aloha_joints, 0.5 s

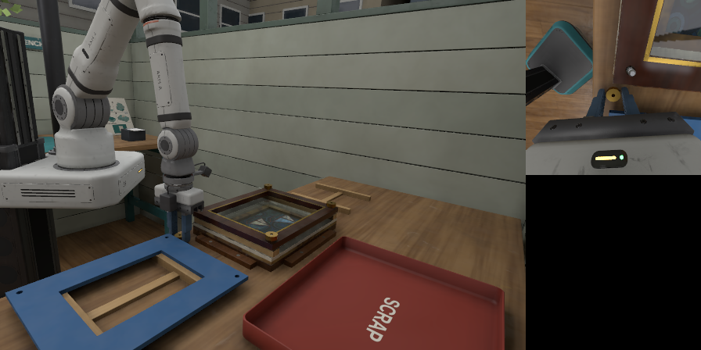R joints 36 35 135 0 9 -92, 351 -212 13, 0 0 -100, 83 -55 0, 30. Torso joints 521. Base. Camera 466 -892 351, 11 96 -26, 99 -10 5
[0.629, 0.618, 2.361, -0.006, 0.164, -1.608, 0.27, 0.521, 0.000, 0.000, 0.000]

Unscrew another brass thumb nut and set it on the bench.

[0.630, 0.551, 2.372, -0.003, 0.219, -1.613, 0.32, 0.521, 0.000, 0.000, 0.001]
